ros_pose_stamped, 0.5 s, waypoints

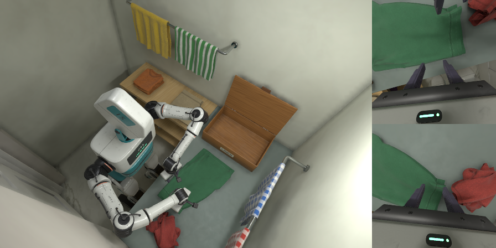R 470 -76 896, 1 5 -100, -3 -100 -5, 60. L 332 30 909, 2 5 -100, -26 -96 -5, 60. Base. Camera 583 -324 2303, -24 45 -86, 84 54 5
right_pose: {position: {x: 0.4697, y: -0.0758, z: 0.8959}, orientation: {x: -1.000, y: 0.014, z: -0.005, w: 0.027}}
right_gripper: {position: 0.0599}
left_pose: {position: {x: 0.3319, y: 0.0301, z: 0.9085}, orientation: {x: -0.991, y: 0.130, z: -0.005, w: 0.025}}
left_gripper: {position: 0.0602}
base: {forward: 0.0000, left: 0.0000, turn_left: 0.000}

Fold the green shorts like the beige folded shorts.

right_pose: {position: {x: 0.4664, y: -0.0780, z: 0.8955}, orientation: {x: -0.997, y: 0.073, z: -0.004, w: 0.029}}
left_pose: {position: {x: 0.3154, y: -0.0114, z: 0.9037}, orientation: {x: -0.997, y: 0.074, z: -0.001, w: 0.027}}
